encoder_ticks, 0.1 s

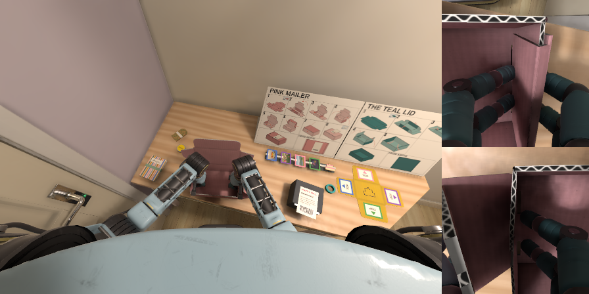R joints -7 -7 -21 88 -10 -85 -64, 342 -85 32, 0 -2 -100, 8 100 -1, 59, tips 18 -62 129, 19 13 131, -19 14 131, -19 -63 129. L joints 6 9 -40 83 2 -88 -55, 359 122 22, 1 18 -98, 7 98 18, 3, tips 19 13 129, 19 -6 127, -19 -7 127, -19 13 128. Torso joints 871. Base. Head 0 60. Camera 114 -3 775, 50 0 -86, 0 -100 0
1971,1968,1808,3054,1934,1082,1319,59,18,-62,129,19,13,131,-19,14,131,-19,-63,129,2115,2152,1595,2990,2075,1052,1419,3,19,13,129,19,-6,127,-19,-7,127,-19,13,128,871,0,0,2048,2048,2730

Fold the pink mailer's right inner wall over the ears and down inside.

1971,1969,1814,3049,1947,1092,1314,40,18,-55,131,19,7,131,-19,9,131,-19,-56,131,2117,2151,1596,2972,2079,1067,1416,0,19,3,125,19,5,122,-19,4,122,-19,-4,122,870,0,0,2048,2048,2730
